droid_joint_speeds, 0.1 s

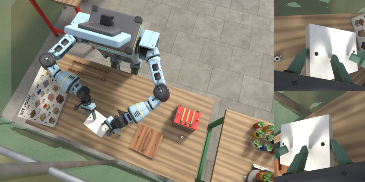R joints 116 21 -109 98 -120 50 104, 575 -7 174, 54 29 -79, -8 -91 -40, 55. L joints 110 36 -103 81 -67 43 9, 616 120 175, 26 -57 -78, -48 -78 40, 55. Torso joints 472. Base. Camera 730 440 1540, -31 -14 -94, -32 95 -3

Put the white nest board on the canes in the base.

[0.11, -0.53, 0.19, -0.05, -0.02, 0.63, 0.70, 0.52, 0.01, 0.31, 0.26, -0.09, 0.35, 0.55, -0.82, 0.51, -0.002, 0.000, 0.000, 0.00]
